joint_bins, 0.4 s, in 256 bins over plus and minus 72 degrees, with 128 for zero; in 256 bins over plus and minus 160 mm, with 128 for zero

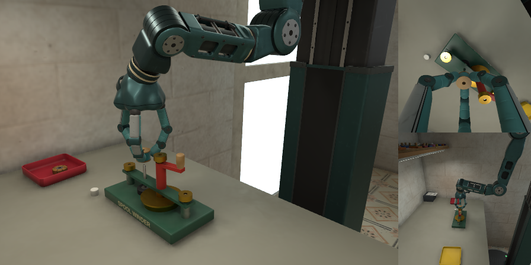R joints -2 2 95 -37 -83 -111, 421 -52 118, 0 0 -100, -40 92 0, 24, tips 0 -21 152, 17 10 151, -17 10 151. Torso joints 834. Base. Camera 628 484 340, -51 -80 -31, -84 54 0

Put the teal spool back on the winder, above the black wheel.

128 128 126 128 130 130 16 128 128 128 128 128 128 128 128 128 128 128 128 128
